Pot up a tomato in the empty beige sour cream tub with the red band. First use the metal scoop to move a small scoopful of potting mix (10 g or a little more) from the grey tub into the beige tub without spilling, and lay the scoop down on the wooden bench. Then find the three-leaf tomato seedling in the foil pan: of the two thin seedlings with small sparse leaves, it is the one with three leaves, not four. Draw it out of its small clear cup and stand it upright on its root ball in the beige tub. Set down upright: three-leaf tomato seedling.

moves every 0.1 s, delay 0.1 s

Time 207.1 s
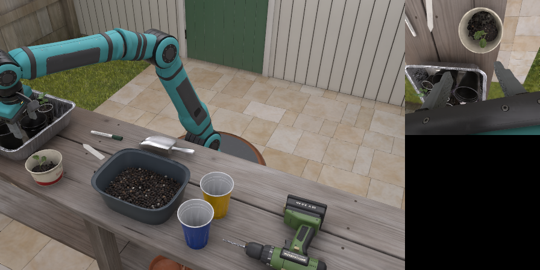C539 R363679487493597522472520406070

hold
hold
hold
hold
hold
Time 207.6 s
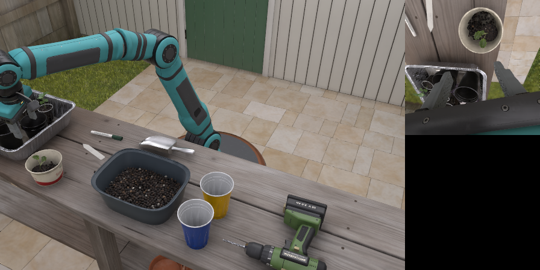C539 R363679487493597522472520406070

done
